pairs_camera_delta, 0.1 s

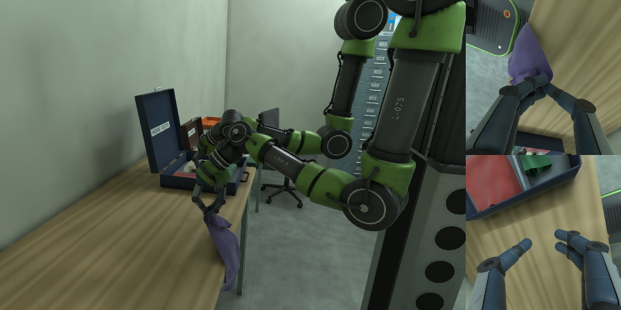R -98 68 1082, -14 86 49, 89 33 -32, 35, tips 0 -27 145, 12 26 147, -12 26 147. L -70 157 835, -13 92 37, -98 -5 -22, 0, tips 0 8 144, 12 -3 147, -12 -2 145. Base. Camera 1356, 5 -95 -31

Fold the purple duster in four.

R: position x=+0 y=+0 z=+0 grip=-1 thumb thumb_x=+0 thumb_y=-1 thumb_z=+0 index index_x=+0 index_y=+1 index_z=+0 middle middle_x=+0 middle_y=+0 middle_z=+0 | L: position x=-33 y=+4 z=+1 rotation rx=-0.2 ry=-0.7 rz=-1.0 thumb thumb_x=+0 thumb_y=-27 thumb_z=-17 index index_x=+0 index_y=+25 index_z=-15 middle middle_x=+0 middle_y=+20 middle_z=-12 | base forward=+0 left=+0 turn_left=+0.0
